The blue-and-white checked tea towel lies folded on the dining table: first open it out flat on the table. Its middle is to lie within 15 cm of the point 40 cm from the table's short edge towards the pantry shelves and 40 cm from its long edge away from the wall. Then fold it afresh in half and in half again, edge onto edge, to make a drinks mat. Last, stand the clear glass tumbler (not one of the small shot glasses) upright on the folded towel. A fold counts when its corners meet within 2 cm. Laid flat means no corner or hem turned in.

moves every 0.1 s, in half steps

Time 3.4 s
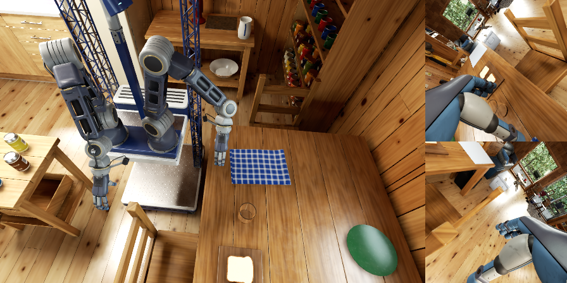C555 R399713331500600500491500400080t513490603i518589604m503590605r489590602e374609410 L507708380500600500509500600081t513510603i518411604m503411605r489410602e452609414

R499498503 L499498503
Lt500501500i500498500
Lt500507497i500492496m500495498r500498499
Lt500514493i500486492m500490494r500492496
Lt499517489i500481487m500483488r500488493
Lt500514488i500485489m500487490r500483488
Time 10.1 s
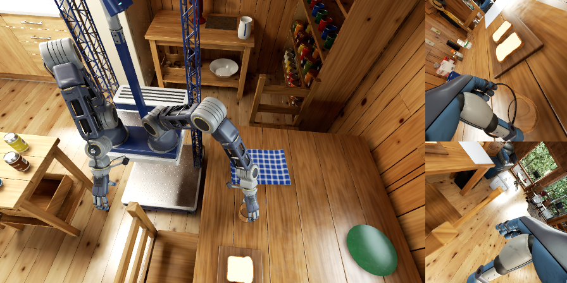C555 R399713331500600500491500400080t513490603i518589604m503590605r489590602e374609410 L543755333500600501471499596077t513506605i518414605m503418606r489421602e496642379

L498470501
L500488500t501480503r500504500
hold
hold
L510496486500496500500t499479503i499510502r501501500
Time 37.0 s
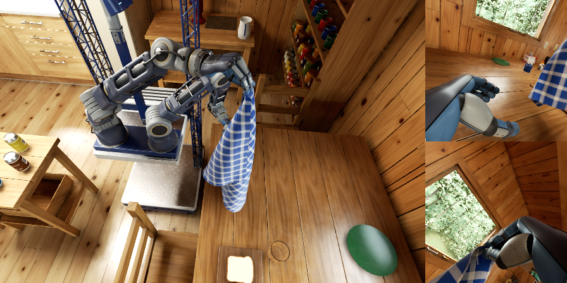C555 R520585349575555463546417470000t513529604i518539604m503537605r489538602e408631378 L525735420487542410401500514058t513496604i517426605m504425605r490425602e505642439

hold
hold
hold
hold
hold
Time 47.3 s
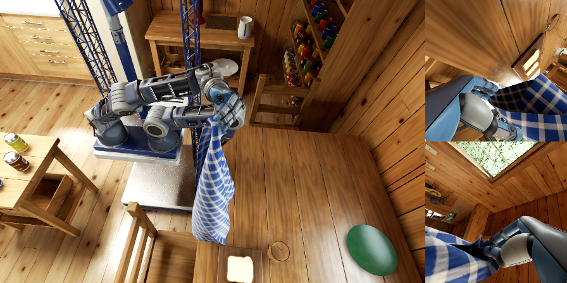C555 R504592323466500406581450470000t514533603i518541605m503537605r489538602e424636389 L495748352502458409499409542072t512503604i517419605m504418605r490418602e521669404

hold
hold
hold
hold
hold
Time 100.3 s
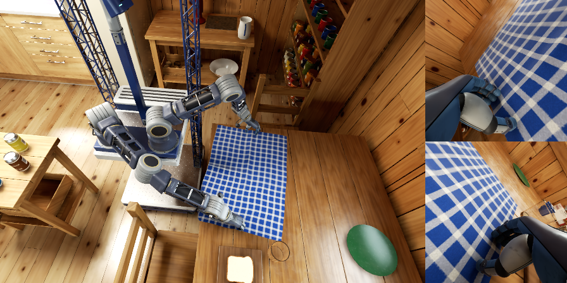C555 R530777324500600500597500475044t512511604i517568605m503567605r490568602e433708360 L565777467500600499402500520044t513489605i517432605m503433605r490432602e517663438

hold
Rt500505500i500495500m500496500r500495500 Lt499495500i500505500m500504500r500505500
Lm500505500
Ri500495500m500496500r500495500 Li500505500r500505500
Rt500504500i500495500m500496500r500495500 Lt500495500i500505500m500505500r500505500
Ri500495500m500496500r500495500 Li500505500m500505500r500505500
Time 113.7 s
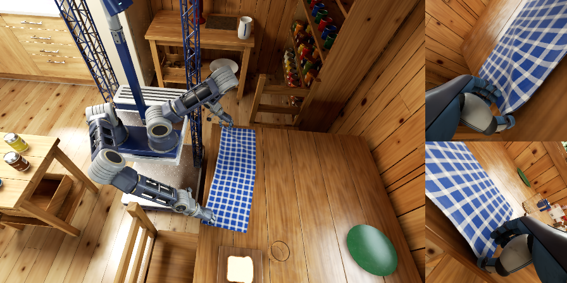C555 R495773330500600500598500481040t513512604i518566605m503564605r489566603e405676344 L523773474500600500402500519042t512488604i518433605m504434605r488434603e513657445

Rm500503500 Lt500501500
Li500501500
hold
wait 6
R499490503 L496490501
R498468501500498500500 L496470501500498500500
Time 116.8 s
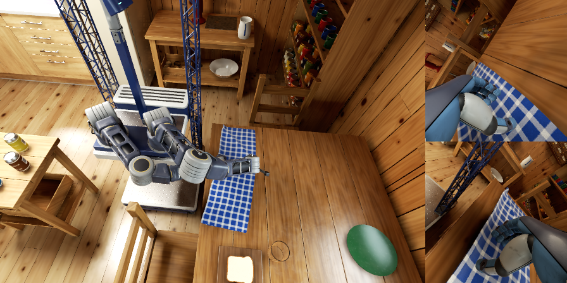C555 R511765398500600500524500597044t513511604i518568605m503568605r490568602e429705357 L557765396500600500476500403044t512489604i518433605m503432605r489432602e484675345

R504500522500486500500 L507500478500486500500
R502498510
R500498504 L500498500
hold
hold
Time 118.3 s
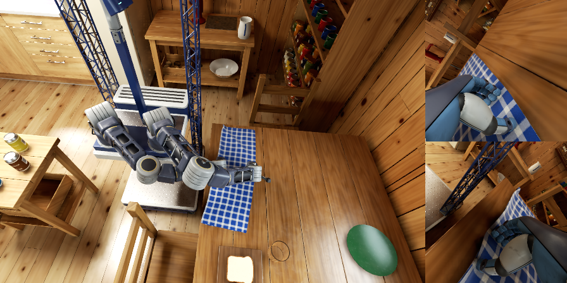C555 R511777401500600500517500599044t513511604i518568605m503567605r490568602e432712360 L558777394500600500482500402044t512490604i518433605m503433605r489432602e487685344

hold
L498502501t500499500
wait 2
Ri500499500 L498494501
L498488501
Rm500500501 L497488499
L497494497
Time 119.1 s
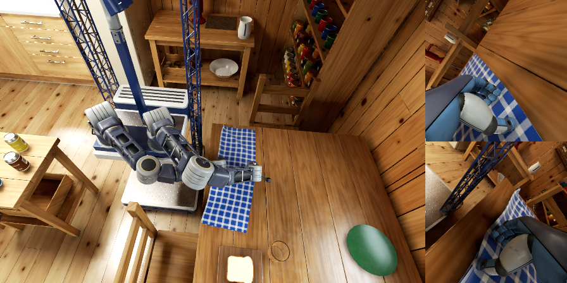C555 R511777401501600500517500599044t513511604i518568605m503567605r490568602e432712360 L558775393500600500482500402044t512489604i518433605m503432605r489432602e487684344

L499502498
Rm500501500 L500506500
R501502502 L499508503
R499504503 L499508503
R498504501
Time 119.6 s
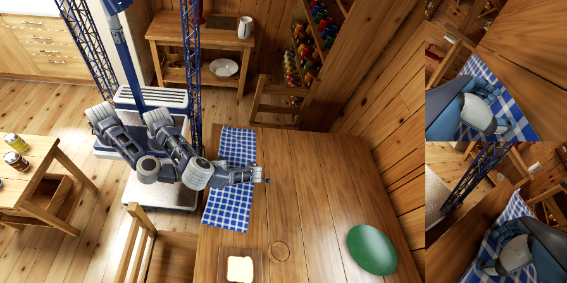C555 R511777401501600500517500599044t513511604i518567605m503567605r490568602e432712360 L558777393500600500482500402044t512489604i518433605m503433605r489432602e487686344

hold
hold
Rt500505500i500495500m500496500r500495500 L498504501t500495500i500505500m500505500r500505500
Rm500495500
Rr500495500 Lr500505500
Rt500504500i500495500m500495500r500495500 Lt501495500i500504500m500505500r500505500
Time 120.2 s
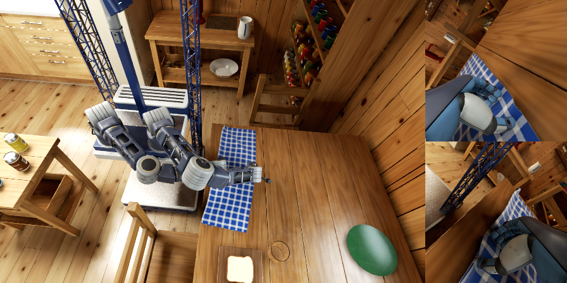C555 R511777401501600500517500599038t513513604i518564605m503564605r490564602e432712360 L558777393500600500482500402038t512487604i518437605m503436605r489437602e487686344

Rt500504500i500495500m500495500r500495500 Li500504500m500505500r500505500
Rt500504500i500495500r500495500 Lt501495500i500504500r500505500
Rt500505500i500495500m500495500r500495500 Lt501501500i500504500m500505500r500505500
Ri500495500m500495500r500495500 Li500504500m500505500r500505500
Rt500505500i500495500m500495500r500495500 Li500504500m500505500r500505500
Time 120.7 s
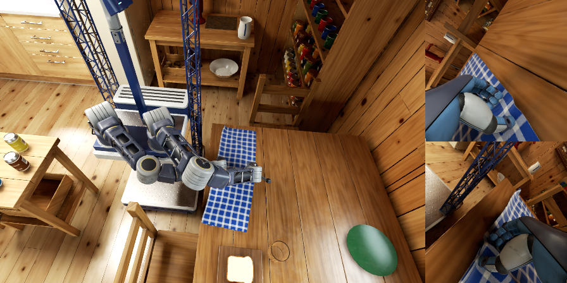C555 R511777401501600500517500599029t513516605i518559605m503557605r490556602e432712360 L558777393500600500482500402033t512487604i518442605m503441605r489445602e487686344

Rt500506500i500495500m500495500r500495500 Li500504500m500505500r500505500
Rt500506500i500494500m500495500r500495500 Li500504500m500505500r500505500
Rt500506500i500494500m500495500r500495500 Li500505500m500505500r500505500
Rt500507500i500493500m500495500r500495500 Li500505500m500506500r500505500
Rt500507499i500493499m500495500r500495500 Lt500499500i500505500m500505500r500505500
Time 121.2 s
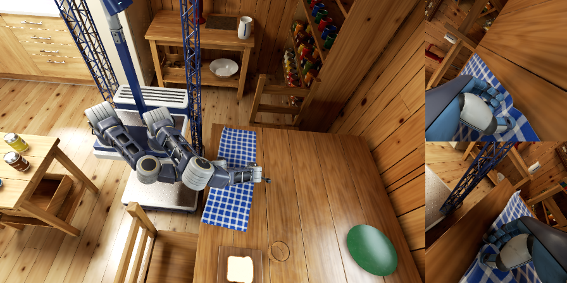C555 R511777401501600500517500599017t512522605i518553606m503550605r490548602e432712360 L558777393500600500482500402028t512488604i518447605m503447606r489452602e487686344

Rt500507499i500492499m500495500r500495500 Li500505500m500506500r500505500
Rt500507500i500493500m500495500r500494500 Li500506500m500506500r500505500
Ri500494500m500495500r500494500 Li500506500m500506500r500505500
Rt501507499i500498499m500495500r500494500 Li500506500m500506500r500505500
Rt501504499m500494500 Li500506499m500506499
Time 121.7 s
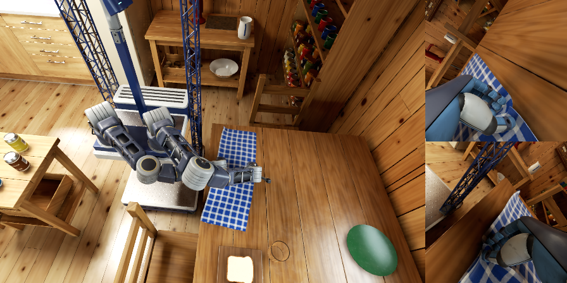C555 R511777401501600500517500599006t512526606i518546606m503543606r490540603e432712360 L558777393500600500482501402020t512488604i517455606m503454606r489460602e487686344

Rt501513497i499493498m500498499 Li500506498m500506499
Rt503528488i499484494m501494495 Li500505499m500506500
Rt506540477i498477489m501490493 Lm500505500
Rt507542472i499475486m501488492 Lm500502500
Lt501485498i500502499m501502498
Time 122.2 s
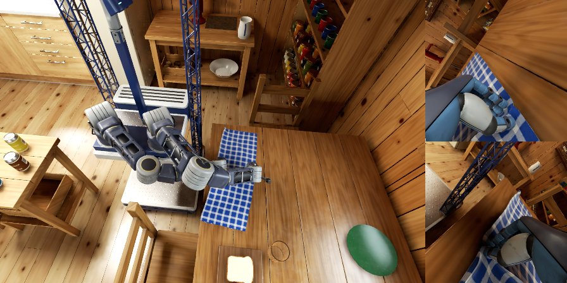C555 R511777401501600500517500599000t512532604i517543605m504542605r490538603e432711360 L558777393500600500482500402014t512487604i517462604m503461605r489462602e487686344

Rt507539474 Lt503468492i499511495m501507496
Rt507539474m501488493 Lt506456481i498518489m501511493
Lt506460479i498520487m501512494
Lt507461479i498522486
Ri497475485m502488493 Lm501510494
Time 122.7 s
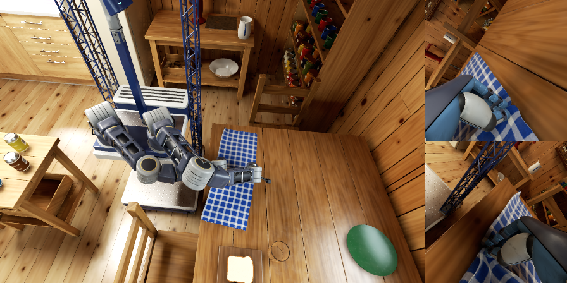C555 R511777401501600500517500599000t512533604i518542605m502541604r490538603e432711360 L558777393500600500482500402000t512474603i517462604m504465604r489462602e487685344

Lt507461478i497523485
Lt507460477
Rt507539474
hold
Lt507460476
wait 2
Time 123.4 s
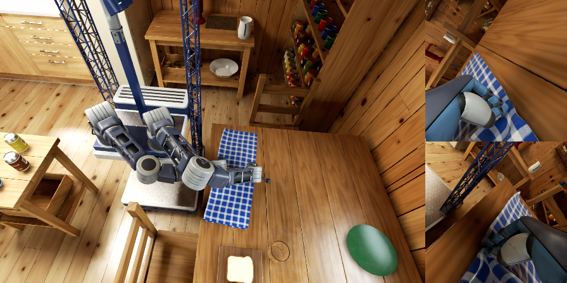C555 R511777401501600500517500599000t512533604i518542605m503541604r490538603e432711360 L558777393500600500482500402000t510468602i517469601m503463605r489462602e487685344

Lt508466479i497515489
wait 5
R496502501 L497500503
R496490501 L497490503
R498476501e496494495 L499476503
R499464503 L499464503t508470480
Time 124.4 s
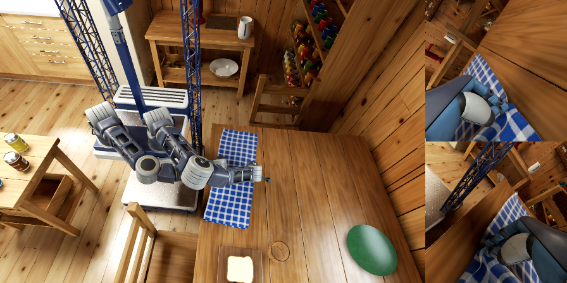C555 R511774401501600500517500599000t512534604i518542605m503541604r490538603e432711360 L558774393500600500482500402000t510464601i517468601m503460606r489462602e486684344

R499460503 L498458501m502515490
R497462503 L498462501
R498468501 L498468501
R499480503 L499480503
R499492503
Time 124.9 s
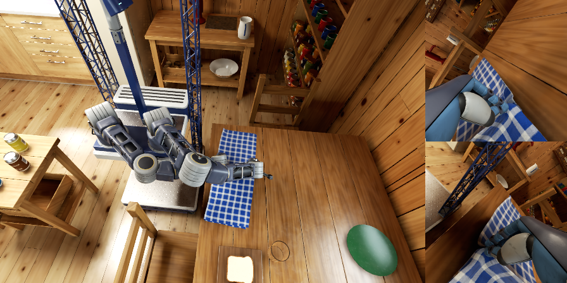C555 R511766401500600500517500599000t512534604i518542605m503541604r490538603e432706359 L558766393500600500482500402000t510464601i517468601m503460606r489462602e484678344

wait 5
R499500503
hold
hold
hold
R497482499 L499482496
R496464495 L498464494
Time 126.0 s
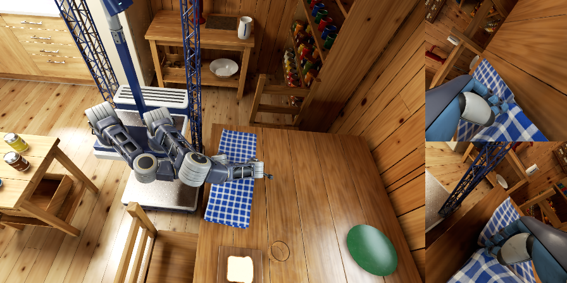C555 R511764401501600500517500599000t512534604i518542605m503541605r490538603e432705359 L558764392500600500482500402000t510464601i517468601m503460606r489462602e484678344

R496454491 L497454493
R496454491 L497454493
R497458493 L497458493
R496466495e499490496 L498464494
R497478497 L499478496
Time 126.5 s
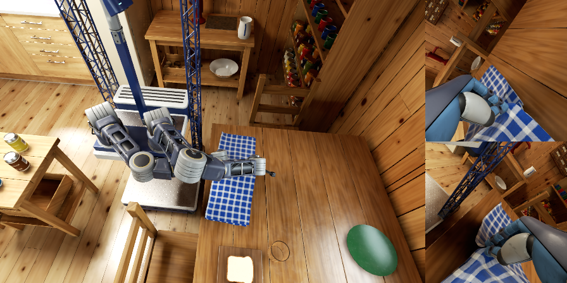C555 R511754398500600500517500599000t512534604i518542605m503541605r490538603e430699357 L557754390500600500482500402000t510464601i517468601m503460606r489462602e480671344

hold
hold
L499498503
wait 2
R499502503 L499500503
R498516501 L498514501
R497532499 L499532498
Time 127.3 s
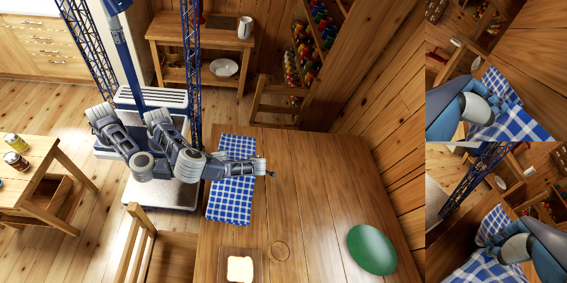C555 R511755398500600500517500599000t512534604i518542605m503541605r490538603e430700357 L557755390500600500482500402000t510464601i517468601m503460606r489462602e480671344

R499544496 L499544496
R499548496 L499548496
R499544496 L499544496
R499534498 L499534498
R498518501500500500500 L498518501
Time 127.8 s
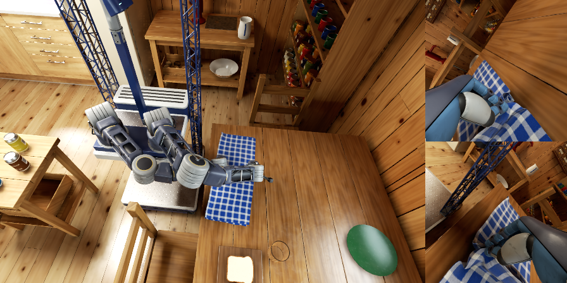C555 R511767397500600500517500599000t512534604i518542605m503541604r490538603e431706358 L557767389500600500482500402000t510464601i517468601m503460606r489462602e483679343

L498504501
hold
R498498501
Rt507538475i497476486r500501500 Lt508471482m502515491
Rt505526486i498486493m501496497r499507501 Lt506481490i499505496m501505495r500493501
Rt502500499i500508500m500513501r498521502 Lt503504501i502485504m500487500r499484502
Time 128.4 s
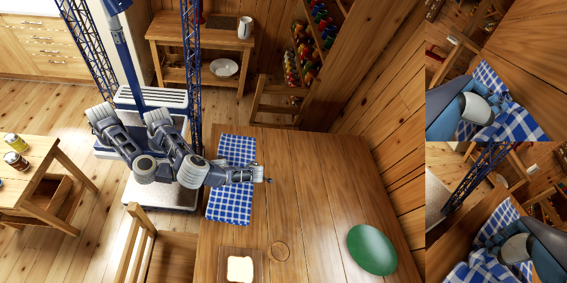C555 R511767397500600500517500599000t512534604i518543605m503542605r489542603e431706358 L557767388500600500482500402000t511462601i517466602m503458606r489458603e483680343

Rt501479501i499519500m500525501r498528500 Lt502524504i501466505m500474501r500477500
Rt501474501i500524499m500523500r500521499 Lt502531504i501473503m501478499r500479500
Ri499520500m500516500r502510498 Lt502524502i499479500m501485498r501488499
Rt500490500i500510500m500506500r502505499 Lt501509500m500494498r501492499
Rt500498500
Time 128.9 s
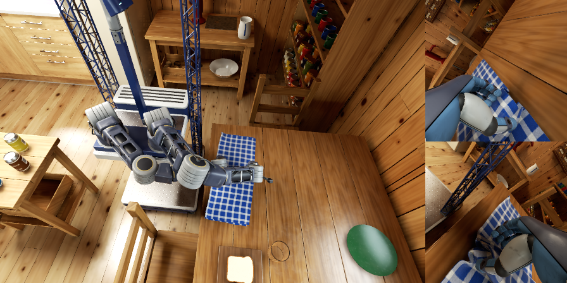C555 R511767397500600500517500599045t513510604i518568605m503568605r490567602e431706358 L557767388500600500482500402044t513490604i518434605m503433605r489434603e483680343

Lt500499500
hold
Ri500499500
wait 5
R499494503 L498494501
R499474503500504500500 L498474501500504500500
R497452499500512500500e484478485 L498452505500510500500
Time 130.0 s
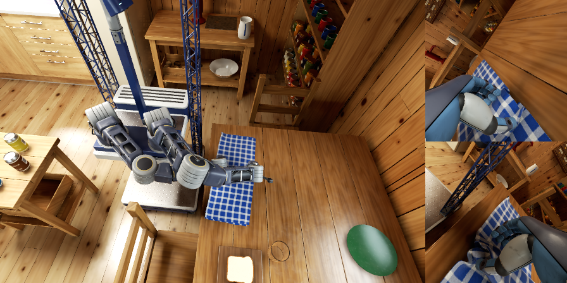C555 R511765397500600500518500598044t513511605i518567605m503568605r490568602e430705357 L557765388500600500481500402044t513489604i518433605m503432605r490432602e482678343

R494446485500520500500 L489444517500518500500
R489454472500528500500 L479450536500526500500
R486472456500540500500 L466472558498538501500
R483492442500548500500 L454494577500548500500
R482504434500552500500 L445506587500552500500
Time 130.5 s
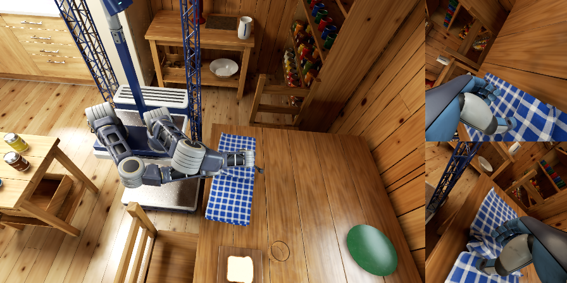C555 R508756387500600500547500588044t513511605i518567605m503568605r490568602e420697349 L551757400500600500453500412044t513489604i518433605m503432605r490432602e480659349

R480508431500552500500 L444510589500552500500
R480508431500552500500e441482469 L447508591500552500500
R480510429499552498500e445476474 L447508591500552500500
R480510429499552498500e452468480 L448508588499554498500
R480508431500552500500 L448508588499554498500
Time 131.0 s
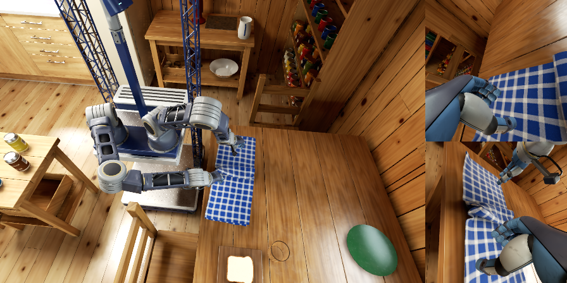C555 R503759368501600500583500555044t513511605i518567605m503568605r490568602e405690341 L536759424499600501417500445044t513489604i518433605m503432605r490432602e495640382

R478510431500552500500 L448510588499552498500
R480510429500552500500 L448510588500552500500
R480510431500552500500 L446510589498552501500e544522622
R480508431500552500500 L446508589498552501500e535528621
R480508435500550500500 L448510584498548501500
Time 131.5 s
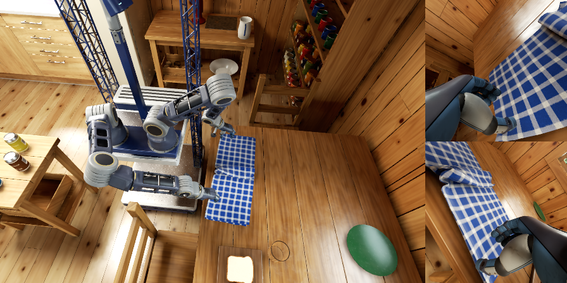C555 R497763348500600500600500510044t513511605i518567605m503568605r490568602e401676342 L522762447500600500400500491044t513489604i518433605m503432605r490432602e508643415

R483508442500544500500 L454508575498544501500
R489504459500530500500 L467506553500532500500
R493500477500518500500 L480504531500518500500
R496498491500510500500 L490500514
Re501498502 L496498506500502500500
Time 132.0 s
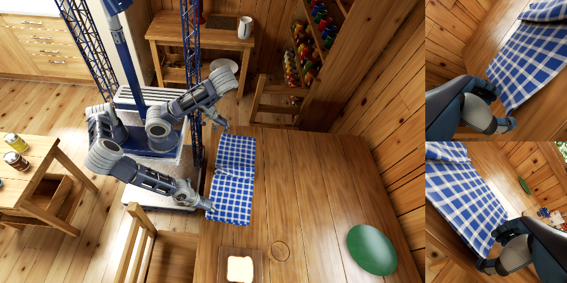C555 R494764338500600500599500484044t513511605i518567605m503568605r490568602e406665348 L515764459500600500401500515044t513489604i518433605m503432605r490432602e511648432

hold
L501500502
R498502501 L501502502
R496520500499500498500e503510497 L500520504499504498500
R494536496499502496500e497530486 L498538507499506496500
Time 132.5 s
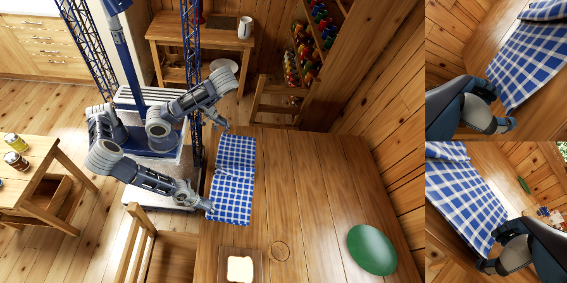C555 R494766338501600500599499484044t513511605i518567605m503568605r490568602e406667348 L515766460501600500401501517044t513489604i518433605m503432605r490432602e512650433

R493542498499502496500 L499542509498506494500
R495538498500502496500 L498538507499506496500
R497528499 L500528504499504498500
R497520499499500498500 L499522503
R498516501 L499518503
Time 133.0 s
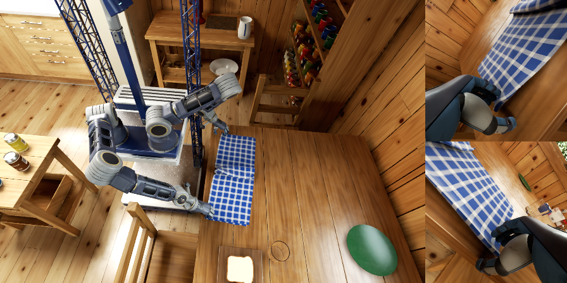C555 R493775337503600500598497483044t513511605i518567605m503568605r490568602e403678343 L515775461503600499402503521044t513489604i518433605m503432605r490432602e517661438

R499516503 L498516501
R499510503 L501508502
hold
hold
L498502501t499500500m500499501
Rt500505500i500495500m500495500r500495500 Lt499495500i500505500m500504501r500505500
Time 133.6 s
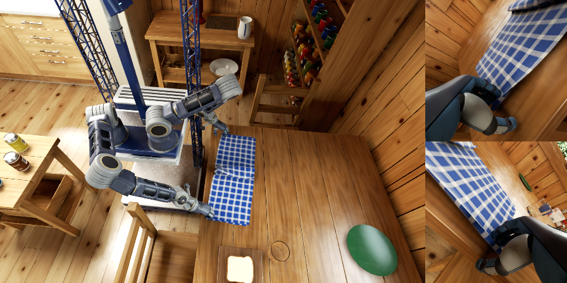C555 R493777337504600499598496483044t513511605i518567605m503568605r490568602e402681342 L515777461503600499402503521044t513489604i518433605m503433605r490432602e517663439

R501500502501500502500 L501502502
R503500501500500504500t500505500i500495500r500495500 L504502500i500505500m500505500r500505500
R504500500t500504500i500494500m500495500r500495500 L504502500500500500500t500495500i500505500m500505500r500505500
R504500500t500504500i500494500r500495500 L504502500i500505500m500505500r500505500
R504500500t500504500i500494500m500496501r500495500 L506502500i500505500m500505500r500505500
